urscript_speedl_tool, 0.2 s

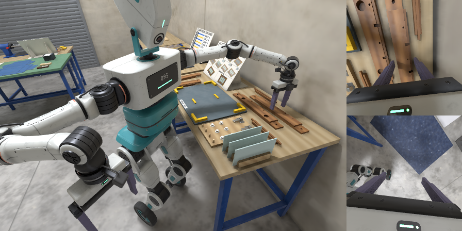R -204 497 250, 0 100 0, -59 0 -80, 128. L 581 601 872, 0 100 0, 96 0 28, 68. Base. Camera 629, -4 58 81, 100 7 0

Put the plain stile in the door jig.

speedl(in_tool([0.000, 0.000, 0.000, 0.00, 0.00, 0.00]), a=5) # right
rq_move(0) # right
speedl(in_tool([0.010, -0.003, 0.025, 0.00, 0.00, 0.00]), a=5) # left
rq_move(119) # left
set_base([0.000, 0.000, 0.00])
